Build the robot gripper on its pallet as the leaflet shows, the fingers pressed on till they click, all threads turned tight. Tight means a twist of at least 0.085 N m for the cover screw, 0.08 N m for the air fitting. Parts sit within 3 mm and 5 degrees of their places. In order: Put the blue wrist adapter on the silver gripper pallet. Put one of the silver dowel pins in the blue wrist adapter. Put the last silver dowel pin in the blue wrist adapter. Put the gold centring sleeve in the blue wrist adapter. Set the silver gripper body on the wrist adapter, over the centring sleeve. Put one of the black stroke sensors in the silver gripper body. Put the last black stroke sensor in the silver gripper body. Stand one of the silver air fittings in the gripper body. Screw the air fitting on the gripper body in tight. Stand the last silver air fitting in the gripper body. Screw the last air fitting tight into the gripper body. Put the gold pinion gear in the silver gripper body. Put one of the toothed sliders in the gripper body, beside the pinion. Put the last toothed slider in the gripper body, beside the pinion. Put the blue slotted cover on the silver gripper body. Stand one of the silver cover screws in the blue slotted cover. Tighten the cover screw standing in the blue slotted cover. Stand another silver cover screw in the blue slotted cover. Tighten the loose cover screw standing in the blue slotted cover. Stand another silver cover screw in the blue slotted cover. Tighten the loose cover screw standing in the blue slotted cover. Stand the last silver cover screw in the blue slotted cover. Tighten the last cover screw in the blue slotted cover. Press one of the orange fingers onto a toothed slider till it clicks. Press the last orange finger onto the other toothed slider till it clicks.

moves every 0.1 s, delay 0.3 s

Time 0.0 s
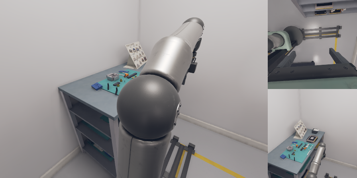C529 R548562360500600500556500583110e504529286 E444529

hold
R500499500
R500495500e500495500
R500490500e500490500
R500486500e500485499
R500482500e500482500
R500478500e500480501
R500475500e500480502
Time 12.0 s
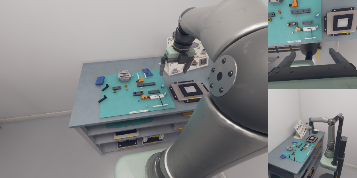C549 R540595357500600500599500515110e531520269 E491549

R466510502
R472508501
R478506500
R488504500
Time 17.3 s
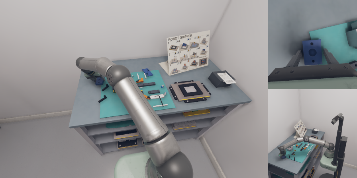C549 R430661412519593530598481496057e483581336 E491549

R500495500500500500490
R500489499
R500484500
R500483500
R500489500
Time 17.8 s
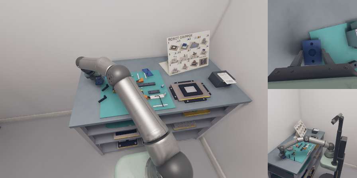C549 R430659412519594530598481496058e483580336 E491549

hold
hold
hold
hold
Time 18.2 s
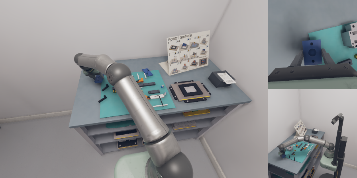C549 R430655412519594530598481496058e483578335 E491549

R507488499500502500500
R516478498500504501500e516480499
R528475496500506502500
R539481494500508502500
R547486493500510502500
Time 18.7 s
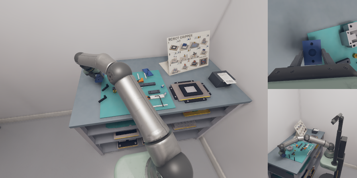C549 R435649412519594529598482492058e486573335 E491549

R551489492500512503500
R552492492500512503500
R552493492500512502500
R553495493500513502500e530478490
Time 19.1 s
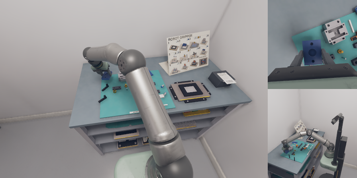C549 R453644409520594527597486479058e500558331 E491549

R552496492500513502500e529480490
R552496492500512502500
R552497492500512502500
R553498493500512502500
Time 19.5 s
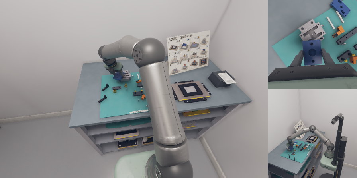C549 R479641405521595523590490459058e513548326 E491549

R553498493500512501500
R552498492500513501500
R552498492501512502500
R553499492501512502500e522492489
